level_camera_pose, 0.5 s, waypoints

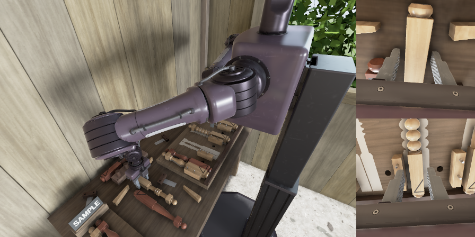R 167 615 785, 0 100 0, 56 0 83, 34. L -217 726 497, 0 100 0, 56 0 83, 47. Base. Camera 1546, -4 59 81, 100 6 0
R542654446500600500556500583034 L446681374500600500556500583047 B500500500

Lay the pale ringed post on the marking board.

L446681375500600500556500583000
